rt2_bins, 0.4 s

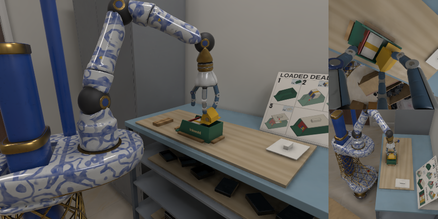R 495 -32 151, 10 4 -99, 39 -92 0, 78, tips 0 -72 147, 30 13 153, -32 14 153. Base. Camera 77 -727 370, 30 91 -28, 95 -32 -2

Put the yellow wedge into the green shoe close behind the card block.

0 129 129 123 124 127 128 142 128 128 128 128 128 128 128 128 128 128 128 128
